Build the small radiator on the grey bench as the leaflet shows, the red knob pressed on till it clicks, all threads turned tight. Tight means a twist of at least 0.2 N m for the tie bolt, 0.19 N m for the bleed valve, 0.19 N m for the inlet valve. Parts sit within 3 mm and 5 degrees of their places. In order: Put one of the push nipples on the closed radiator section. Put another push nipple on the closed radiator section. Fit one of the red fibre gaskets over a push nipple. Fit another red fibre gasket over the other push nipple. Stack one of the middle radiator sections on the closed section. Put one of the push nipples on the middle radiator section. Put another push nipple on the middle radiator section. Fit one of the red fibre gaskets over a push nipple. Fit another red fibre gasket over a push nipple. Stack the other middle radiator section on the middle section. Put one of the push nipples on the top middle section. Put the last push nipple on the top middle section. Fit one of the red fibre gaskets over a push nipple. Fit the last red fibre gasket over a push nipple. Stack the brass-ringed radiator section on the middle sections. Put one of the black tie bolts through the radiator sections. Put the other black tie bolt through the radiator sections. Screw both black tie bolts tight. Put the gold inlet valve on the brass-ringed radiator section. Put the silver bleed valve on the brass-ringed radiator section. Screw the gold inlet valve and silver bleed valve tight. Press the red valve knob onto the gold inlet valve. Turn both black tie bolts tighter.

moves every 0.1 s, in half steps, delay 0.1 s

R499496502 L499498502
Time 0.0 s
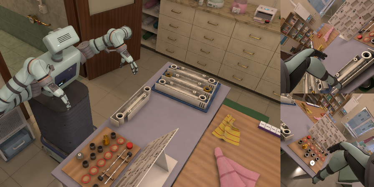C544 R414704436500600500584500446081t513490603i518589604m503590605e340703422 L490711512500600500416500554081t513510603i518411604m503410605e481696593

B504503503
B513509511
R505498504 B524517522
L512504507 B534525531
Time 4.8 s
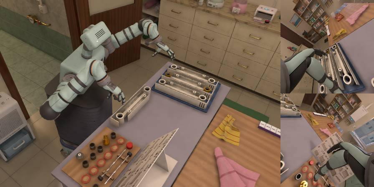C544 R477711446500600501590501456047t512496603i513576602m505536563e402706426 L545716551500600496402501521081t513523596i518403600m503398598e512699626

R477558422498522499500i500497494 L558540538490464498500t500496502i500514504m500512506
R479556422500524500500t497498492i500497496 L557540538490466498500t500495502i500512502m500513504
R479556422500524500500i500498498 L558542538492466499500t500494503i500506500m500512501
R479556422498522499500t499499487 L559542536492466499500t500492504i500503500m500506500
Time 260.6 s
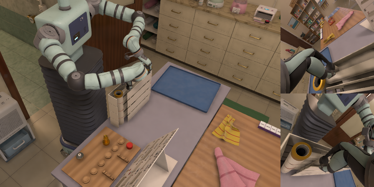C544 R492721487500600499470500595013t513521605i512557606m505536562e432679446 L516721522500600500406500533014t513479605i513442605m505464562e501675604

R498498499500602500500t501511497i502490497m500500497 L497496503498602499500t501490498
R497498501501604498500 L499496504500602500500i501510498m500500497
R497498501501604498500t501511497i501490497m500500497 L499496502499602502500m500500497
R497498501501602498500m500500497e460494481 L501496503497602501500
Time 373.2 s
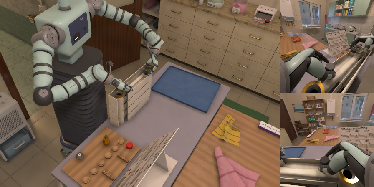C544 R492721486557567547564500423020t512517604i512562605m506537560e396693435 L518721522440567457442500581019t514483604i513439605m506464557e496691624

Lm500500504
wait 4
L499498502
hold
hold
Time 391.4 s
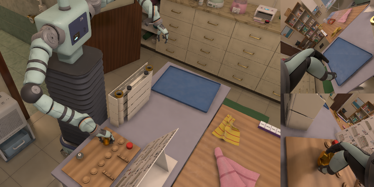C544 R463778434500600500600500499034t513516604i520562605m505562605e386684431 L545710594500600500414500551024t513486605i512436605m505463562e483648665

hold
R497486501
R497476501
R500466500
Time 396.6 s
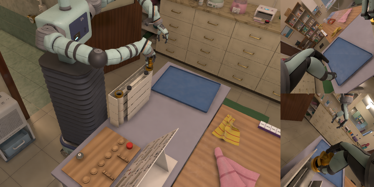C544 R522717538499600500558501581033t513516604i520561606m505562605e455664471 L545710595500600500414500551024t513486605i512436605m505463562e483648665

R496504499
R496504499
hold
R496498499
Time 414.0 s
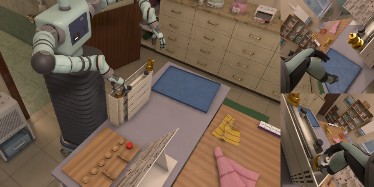C544 R479719476500600499598500482033t513515604i521561605m505562605e408643433 L534703566500600500425500567053t513493604i520430605m506427605e492648653

L459480407500522500500t500489499i500506499m500507499
L459490407500522500500t500498500i500501500m500501500
L462506412498520499500t500488499i500505500m500506500
L473532435498518499500t500504500i500497500m500499500
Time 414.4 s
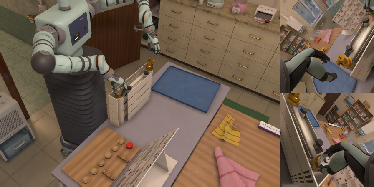C544 R479719476500600499598500482033t513516604i521561605m505562605e408643433 L525701545500600500437500578043t513487604i520433605m506431605e498647638

L484548462500512500500m500499500
L490532486498506499500
L496508501498502499500
hold
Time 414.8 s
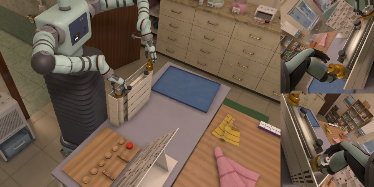C544 R479719476500600499598500482033t513515604i521561605m505562605e408643433 L522709537500600500444500583047t513490604i520431605m506430605e502652630

hold
R497496501500504500500t502511498i499495499m500494498 L500518500500486500500
R496496501500506500500t501504500i500498500m500498500 L502536501500472500500
R496496501500502500500t500499500i500501500m500501500 L501538503500468500500
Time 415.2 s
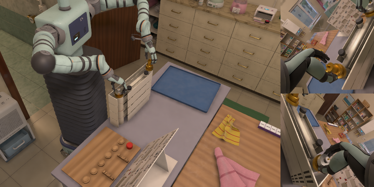C544 R479719476500600499598500480034t513515604i521561605m505562605e408643433 L522712538500600500438500578048t513491604i520431605m506430605e502653629

R497496501500496500500t500499500i500501500m500501500 L499532502500466500500
Rt500498500i500502500m500502500 L497522501501464498500
R496498501500492500500t500498500i500502500m500502500 L496514501499464497500
R497498501500460500500t500495500i500507500m500506500 L497504501498462499500
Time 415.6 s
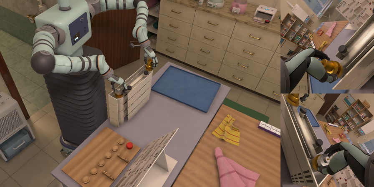C544 R479719476499600500598500482038t513513604i521563605m505564606e408643433 L523719538500600500419500559048t513491604i520431605m506430605e503657625

R497498503500428500500t499496500i499506500m500505500 L497500501500464500500
R497498501502424501500e483478500 L497498501502468501500
R497496501502432501500i499501500e503466510 L497496501500472500500
R500496500500438500500 L499496502500474500500
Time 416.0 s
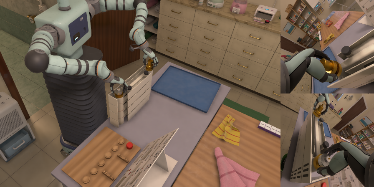C544 R478719476499600500595501531047t513510604i520569605m505569606e404640432 L522719537500600500407500536048t513491604i520431605m506430605e503657620

R502496501498440499500e508506501 L499498502500474500500
R501496503499438497500 L499498504500474500500
R497498503502432501500 L497498501500474500500
R497496503502422501500 L497496501500470500500
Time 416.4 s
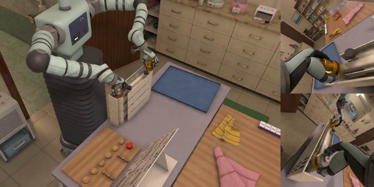C544 R479719476499600499571501570048t513509604i520569605m505569606e404640432 L523719538500600500401500516048t513491604i520431605m506430605e504656615

R497496503502412501500 L497496501500464500500
R498498506502410501500 L499498502501462498500
R500498506500408500500 L499498502501462498500
R499496504500408500500e567518526 L499498504500462500500e498494476
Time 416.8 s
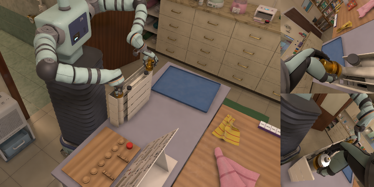C544 R479719476500600500512500599048t513509604i520569605m505569606e412651433 L522719537501600500401501488048t513491604i520431605m506430605e503654608

R497496503500418500500t500504500i500497500m500496500 L499496504500466500500t500496500i500503500m500503500e496484464
R499496504498448499500t500509500i500491500m500491500 L499496504500476500500t500490500i500509500m500509500
R497496503498480499500t500502500i500499500m500499500 L497494503500488500500t500489500i500511500m500512500
R494500504497498501500t500506499i500497499m500497499 L495498502500500500500t500497500i500501500m499500500
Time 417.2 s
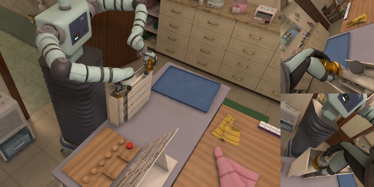C544 R479719476500600501463500593038t513514605i520565606m505564606e423653438 L523719537500600500406500467039t513487604i520436605m506435605e502650601

R495496502497516501500t501507499i500498499m500498499e494508494 L497496501500516500500t500495500i500498500m500497500
R499496502500556500500 L499498502500556500500m500498499
R499498504500592500500i500498500 L501498504500592500500t500492499i500503500m500504500
R497494503498606499500i499497500m500496499 L500494506500606500500i500504500m500504500e503528599
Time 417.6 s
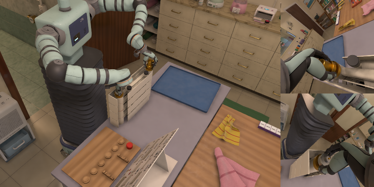C544 R479719476500600500491500600035t512516604i520564605m505564605e419654435 L522720537500600500400500495037t514485605i520436605m505435605e503653606

R499496504498608499500e430478477 L499496508500608500500
R499496504498602499500 L500496506498602499500
R499498502501596498500i500497500e467456499 L501500504498596499500m500503499
R500498500501588498500 L501500503498588499500
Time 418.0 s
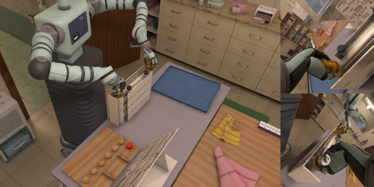C544 R479719476499600498564502576035t512516604i520563605m505564605e405649431 L522719538500600501426499567035t515483604i520437606m505436605e503658624

R497498501501578498500 L501498503498580499500t498495499
R497496503501574498500t500505499e492506497 L503498503500576500500
R497498503500582500500e501538492 L504498501500582500500e501540498
R499498502501596498500 L502498501499594502500
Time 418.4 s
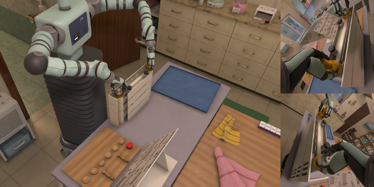C544 R478719476498600499597502526035t512517604i520564605m505564605e402643431 L522719538501600502479499598035t515484604i520437606m505436605e502659630

R500496500499604497500 L499498502497604501500
R500496500499608497500 L499498502497608501500
R500496500498610499500 L499498502499610502500
R499496502498608499500t501505500 L497498501500608500500
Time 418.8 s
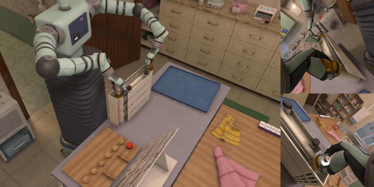C544 R479719476500600501586501448035t512516604i521563605m505564605e411649433 L523720538500600501555499584035t515483604i520436606m505436605e503670621

R499496502496578501500t501502500i500499500m500499500 L498496499498578499500t500498500i500502500m500501500
R497496501497536501500t500501500i500501500m500501500 L497496501500538500500t500501500i500499500m501500500
Rt501500500i500502500m500502500 Lt500501500m500499500
R497496503499496502500t501499500i500503500m500503500 L497496501501496498500t500502500i500498500m500498500e499510497
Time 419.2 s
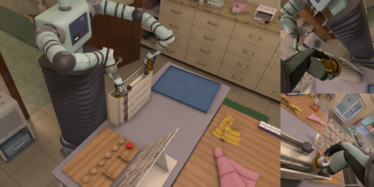C544 R479719476500600500553500415036t511515604i521564605m505564605e426647440 L523719538500600500587500549037t515484604i520435606m506435605e502671605

R497498501499462502500t501498500i500503500m500503500 L497498501501462498500t500502500i500498500m500497500e500518536
R497498501500420500500t500496500i500504500m500504500e433518463 L497498501500420500500t500504500i500496500m500496500
R497498503500398500500 L497496503500398500500t499505500i500496500
R495496502500390500500 L497496503498392499500t498504500
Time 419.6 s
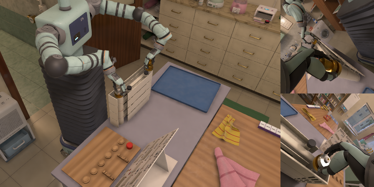C544 R479719476499600500582501443043t512512604i521567605m505567605e419649436 L523720537500600501560499580043t515487604i520432606m506432605e502673614

R496496501500392500500t501499500 L497496503498394499500t498503500
R496498499502398501500t501499500 L497496501498398499500
R499498497502404501500 L498498499498406499500
R501498498503414499500 L498498499497416501500
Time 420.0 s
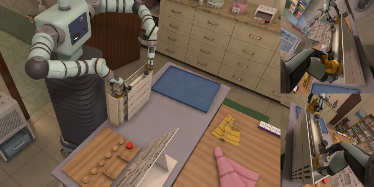C544 R478719477498600499598502519045t512511604i521569605m505569605e402648430 L522720538501600502485499599048t513491605i520430606m506431605e501668630

R503496499503422499500 L499498502497422501500
R503496499501416498500t500499500 L499496502498416499500
R501496503501404498500 L499496502500404500500
R499496504502396501500 L498496499500396500500
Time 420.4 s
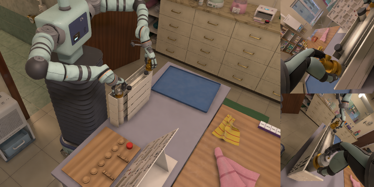C544 R479720476499600498566502575046t512510604i521569605m505569605e402648430 L522720538499600500428499569048t513491605i520430606m506431605e502664629

R497496503502392501500 L498498499501392498500
R497496503502392501500 L500498500501392498500
R499498504502392501500t500501500i499499500 L499496502500392500500t500499500m500501500e498456399
R499498504500418500500t500507500i499494500m500494500 L497496503502418501500t500493500i500506500m500506500
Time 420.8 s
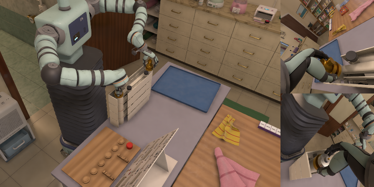C544 R479719476500600500490500599046t512510604i521569605m505569605e414657433 L522720537500600499400499495048t513491604i520430606m506431605e504661613

R498496506498460499500t500511500i500489500m500489500 L499494504503458499500t500488500i500511500m500511500
Rt501505500i500498500m500498500 L496496505i500511500m500510500
R496494505497502501500t501505499i500498499m500499499 L496496505500502500500t500497500i499500500m500500499
R497496503497534501500t501505499m500500499 L497498503500534500500t500495499i499497499m500500499
